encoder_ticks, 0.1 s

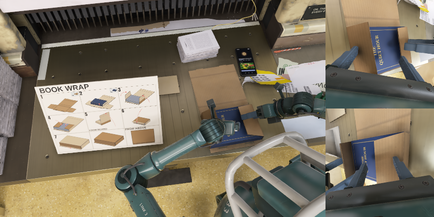R joints 116 99 -123 137 -93 50 51, 358 -268 77, 43 45 -79, -10 -84 -53, 63. L joints 67 7 -73 109 -126 77 58, 380 -150 91, 24 -55 -80, -63 -71 30, 102. Torso joints 374. Base. Camera 103 246 1038, 42 -21 -88, -48 -87 -2
3366,3174,646,3611,989,2615,2628,63,2808,2128,1217,3290,617,2927,2707,102,374,0,0,2048

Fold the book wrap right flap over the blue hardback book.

3358,3165,634,3594,1008,2598,2614,64,2813,2070,1149,3326,485,2995,2833,105,373,0,0,2048
